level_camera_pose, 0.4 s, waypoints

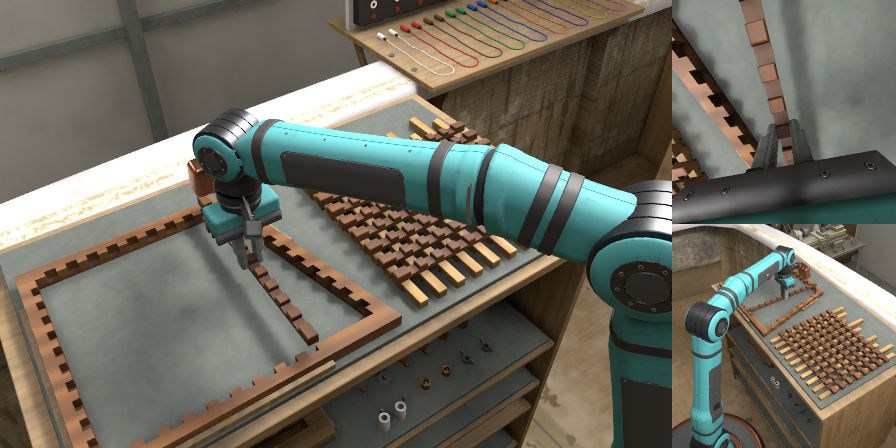R -157 717 707, 1 100 -1, -84 0 -55, 17. Camera 788, -1 67 74, 100 2 0
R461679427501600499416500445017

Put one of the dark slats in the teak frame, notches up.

R461681426501600499416500445000
